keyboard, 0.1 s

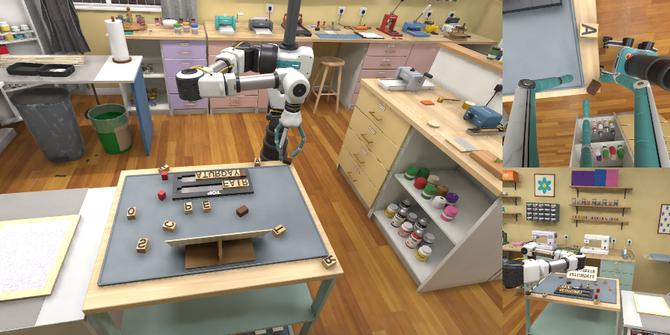R 177 659 908, 0 100 0, 44 0 90, 61, tips 0 -36 199, 32 18 199, -32 18 200. Base. Camera 721, 4 63 78, 100 -6 0

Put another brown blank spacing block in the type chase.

> d3 f4 w2
